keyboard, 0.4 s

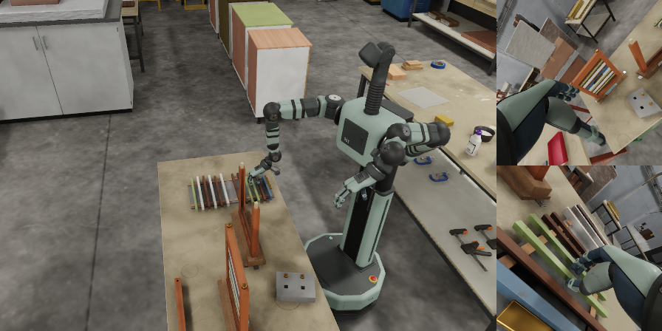R 54 1387 1652, -10 100 -2, -97 -10 -22, 16, tips 12 25 104, 20 53 106, 5 53 105, -8 34 56. L 342 846 933, 1 100 0, 98 -1 22, 81, tips 13 10 103, 18 -89 104, 3 -89 105, -11 -90 102. Base. Camera 1422, 1 61 79, 100 -2 0

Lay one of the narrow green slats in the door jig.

R> f8 thumb 0 1 0 index 0 -2 0
